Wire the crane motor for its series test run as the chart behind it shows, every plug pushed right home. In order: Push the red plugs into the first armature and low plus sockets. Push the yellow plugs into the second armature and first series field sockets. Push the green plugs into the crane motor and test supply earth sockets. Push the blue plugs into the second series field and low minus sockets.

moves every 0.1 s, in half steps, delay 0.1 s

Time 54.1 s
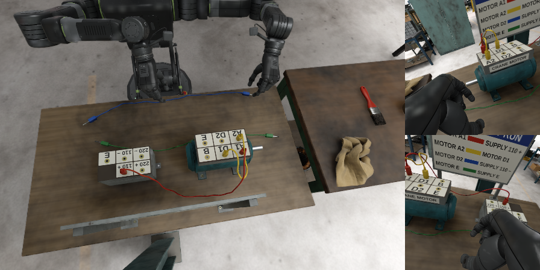C569 R473661349535594498488503401022t515521625i515573626m506544574r490541566l478539559e381623381 L561665360469594482478511597022t516479624i515427625m506457574r490460566l478461560e575655465

R393540473505504536500 L537542457504508464500
R394540473505504536500e462500505 L536542455504510464500
R396542472507504537500 L536542455505510466500
R398544471507504537500 L537544457505510466500e491488455
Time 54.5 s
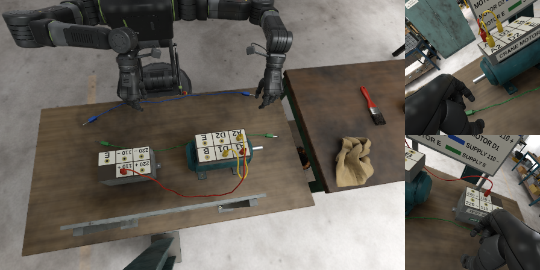C569 R453669343513599501484503401022t515521625i515573626m506544574r490541566l478539559e372624381 L569674352490599487487512598022t516479624i515427625m506457574r490460566l478461560e574654457

R399550468506504535500 L535546458505508466500
R401552463505504536500 L535548458504510464500
R404556461505504536500 L533548459504510464500
R410558458505502536500 L534550461506510463500
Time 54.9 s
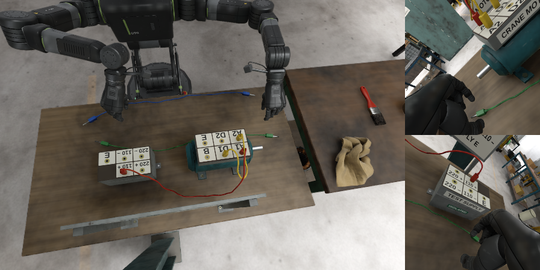C569 R433679336490599505481503402022t515521625i515573626m506544574r490541566l478539559e366626381 L577683344511599491495509599022t516479624i515427625m506457574r490460566l478461560e572653450

R412564455506504535500 L533552463507510465500
R418568449506504535500 L530552462505510466500
R432574445506504535500 L528556466505510466500
R444576443505502533500 L527558469505510466500
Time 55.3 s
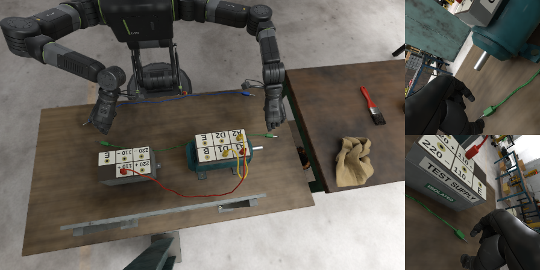C569 R417691327468594509479502402022t515521625i515573626m506544574r490541566l478539559e365631379 L585693337533594495503504600022t516479624i515427625m506457574r490460566l478461560e570654442

R462570447503502528500 L520558477505508470500e487510471
R478558455502502521500 L512550483502506477500e491508478
R489534474 L504530494500504487500
R495514489
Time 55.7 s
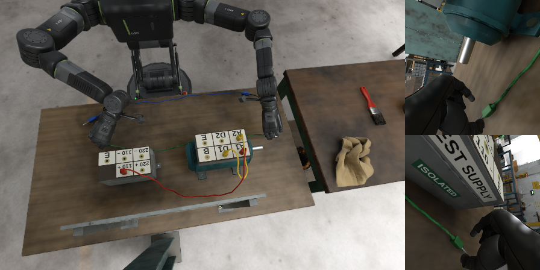C569 R410704317452587512477501403022t515521625i515573626m506544574r490541566l478539559e371638375 L589704332549587496509500600022t516479624i515427625m506457574r490460566l478461560e568656437

L496498502499500498500
hold
hold
hold
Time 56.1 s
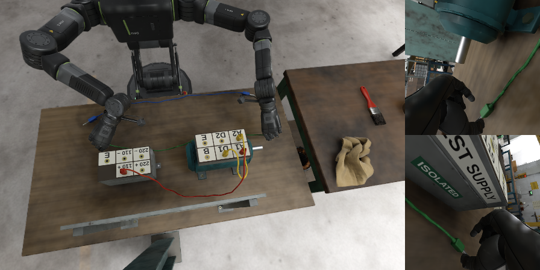C569 R410705317452587512477500403022t515521625i515573626m506544574r490541566l478539559e373639374 L589705332550587495509500600022t516479624i515427625m506457574r490460566l478461560e568656436

R499516503t500506500i500494500 L501514502t500496500i500504500
R499532503 L502530504
R499540503i500494500 L500538504i500505500
R498532501t500505500i500493500 L499532503t499497500i499505500
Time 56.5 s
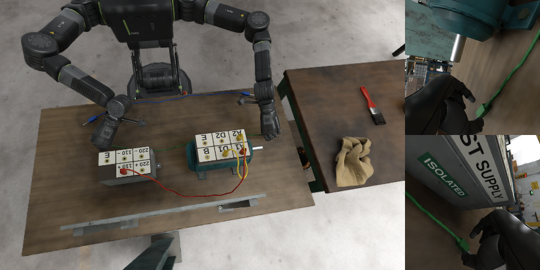C569 R410709317452587512477500403015t515526625i515568626m506544574r490541566l478539559e373641374 L590709332550587496509500600017t516476624i516430625m506457574r490460566l478461560e568657436

R498516501t500505500i501494500 L496516502
R497506504i501493500 Lt500497501i500505500
Rt500505500i501493500 L496496502500502500500i500505500
R497500504500502500500t500505500i501493500 Lt500497500i501506500
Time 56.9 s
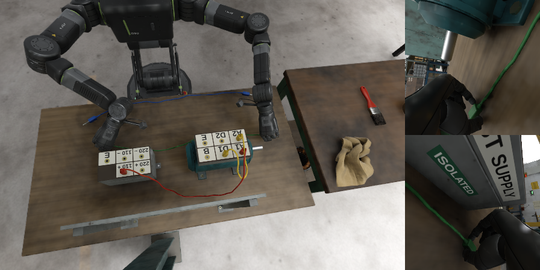C569 R410712317452587512477500403007t515531625i516562626m506544574r490541566l478539559e373643373 L590712332550587495509500600012t515473624i515435626m506457574r490460566l478461560e568659436

Rt500503500 Lt500495500i500506500
Rt500505498i501493497r500500499 Lt500494500i501506500
Rt501510496i502488495m500500497r500500497l501500498 Li501506500
Rt501514495i502485494 Lt500499500i501504500
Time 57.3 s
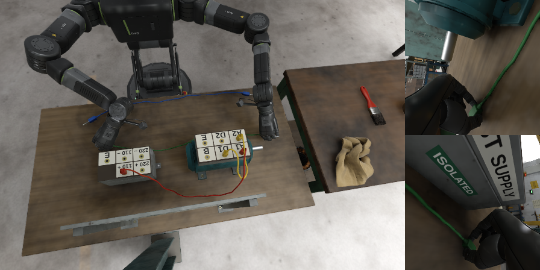C569 R410712317452587512476500403005t515532625i516559626m506544574r490541566l478539559e374643373 L590712332550587495510500599006t515469625i516440626m506457574r490460566l478461560e568659436

Ri502486495m500500497r500500497l501500497 L499498503t501494498i501507498m500500499r500500499l500500499
Rm500500497r500500497 Lt501489497i502511496m501500497r500500497l500500497
Rm500500497l501500498 Lt501486495i502514494l501500497
Rm500500497r500500497l500500498 Lt501488496i502512495m500500497r500500497
